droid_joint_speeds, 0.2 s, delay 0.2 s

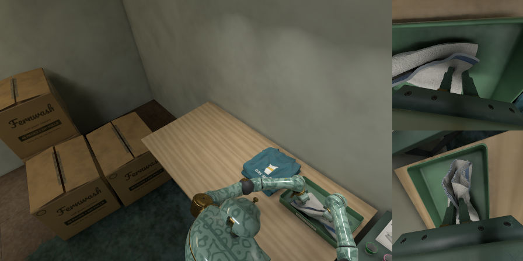R joints 85 24 -67 76 99 -113 -7, 638 -154 126, 24 1 -97, -97 0 -24, 8. L joints 78 3 -66 49 83 -89 52, 661 28 26, 23 -16 -96, 27 96 -10, 22. Torso joints 267. Base. Camera -177 -338 1428, 36 65 -67, 80 -58 -14

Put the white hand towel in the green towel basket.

[0.00, 0.00, 0.00, 0.00, 0.00, 0.00, 0.00, 0.94, 0.02, -0.03, -0.01, -0.05, 0.01, -0.03, 0.00, 0.89, 0.000, 0.000, 0.000, 0.00]
